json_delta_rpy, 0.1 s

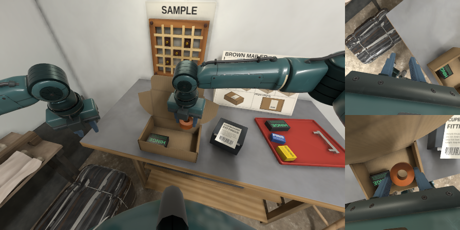R 469 -52 997, 23 -9 -97, -34 -94 0, 53. L 411 281 1012, 22 13 -97, 46 -89 -1, 34. Base. Head 0 42. Camera 113 0 1351, 74 0 -67, 0 -100 0

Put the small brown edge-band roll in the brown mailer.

{"right": {"position": {"x": 14.0, "y": 23.4, "z": -5.2}, "rotation": {"roll": 0.1, "pitch": -0.1, "yaw": 1.0}, "grip": 0.40}}
